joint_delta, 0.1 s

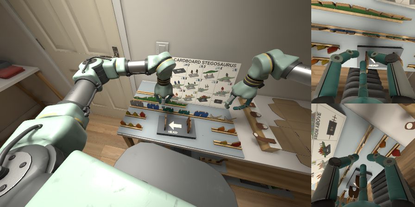R joints 101 34 -105 80 -110 99 6, 579 -225 163, 0 0 -100, -99 -14 0, 24, tips 0 -20 147, 17 10 146, -17 10 146. L joints 85 33 -83 106 -132 114 -8, 488 125 144, 4 -3 -100, 72 -69 6, 24, tips 0 20 147, 17 -10 147, -17 -10 146. Torso joints 354. Base. Camera 101 27 586, 62 23 -75, 35 -94 0

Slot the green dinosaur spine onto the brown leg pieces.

R500500500500500500500501t500500500i500500500m500500500 L506494506432493518552501t500500500i500500500m500500500 B500500500
